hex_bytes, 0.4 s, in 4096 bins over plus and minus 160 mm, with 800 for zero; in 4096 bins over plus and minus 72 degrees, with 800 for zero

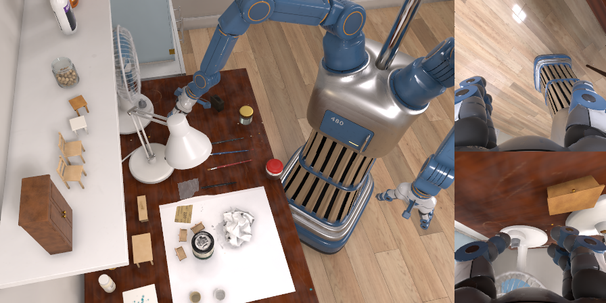R -152 1183 957, -52 85 8, -16 0 -99, 53, tips 0 -39 116, 16 37 118, -15 37 117. L 558 1081 510, 0 100 0, -83 0 55, 115, tips 0 72 116, 15 -71 117, -15 -71 117. Camera 1292, 2 84 54, 100 -3 0

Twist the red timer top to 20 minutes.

BC39FA5AD6338CB48879B8007E18008008218008008248008007FF800800800800000800800800800800800800800800
